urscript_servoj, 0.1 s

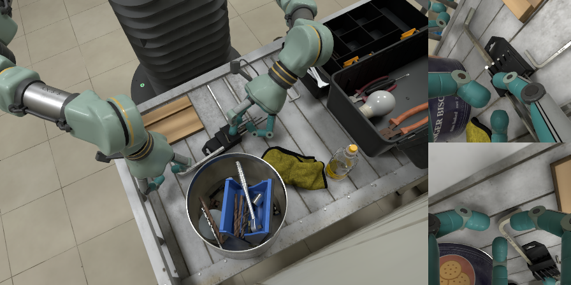R joints 81 34 -91 77 -121 96 69, 579 -208 40, -1 8 -100, -57 82 7, 25, tips 0 -20 133, 18 11 133, -18 11 133. L joints 42 13 -33 81 -135 91 168, 560 -28 36, 9 -78 -62, -92 16 -34, 10, tips 0 0 146, 16 -10 108, -16 -9 108. Torso joints 207. Base. Camera 858 -147 643, -43 9 -90, 44 89 -12
servoj([1.4217, 0.5902, -1.5832, 1.3413, -2.1140, 1.6730, 1.2082]) # right
rq_move(210) # right
set_thumb([0.000, -0.020, 0.133]) # right
set_index([0.018, 0.011, 0.133]) # right
set_middle([-0.018, 0.011, 0.133]) # right
servoj([0.7266, 0.2262, -0.5717, 1.4195, -2.3612, 1.5898, 2.9271]) # left
rq_move(238) # left
set_thumb([0.000, 0.000, 0.146]) # left
set_index([0.016, -0.010, 0.108]) # left
set_middle([-0.016, -0.009, 0.108]) # left
set_torso([0.207])
set_base([0.000, 0.000, 0.0000])

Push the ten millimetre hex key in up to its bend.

servoj([1.4217, 0.5887, -1.5833, 1.3385, -2.1137, 1.6731, 1.2067]) # right
rq_move(224) # right
set_thumb([0.000, 0.014, 0.139]) # right
set_index([0.017, 0.013, 0.151]) # right
set_middle([-0.019, 0.010, 0.151]) # right
servoj([0.7189, 0.2240, -0.5808, 1.4049, -2.3681, 1.5890, 2.9230]) # left
rq_move(213) # left
set_thumb([0.000, 0.021, 0.154]) # left
set_middle([-0.016, -0.010, 0.108]) # left
set_base([0.000, 0.000, 0.0001])
